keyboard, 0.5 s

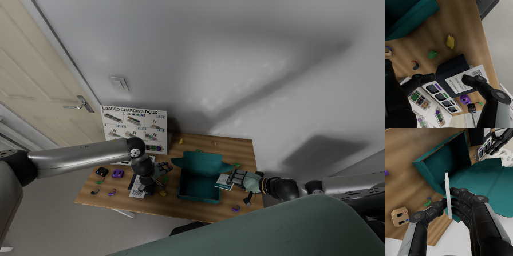R 188 666 232, -56 73 39, -61 -68 40, 1, tips 0 -9 144, 23 9 146, 0 9 146, -23 9 146. L -196 723 247, -5 100 8, -66 3 -75, 47, tips 0 33 129, 23 -103 129, 0 -32 130, -23 -103 129. Base. Head -14 50. Camera 1649, 0 77 64, 100 0 0

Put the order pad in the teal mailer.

R> a115 r4 w28 k2 q9 l3 x1 thumb 0 0 -2 index 0 2 0 L> d19 f41 w8 k1
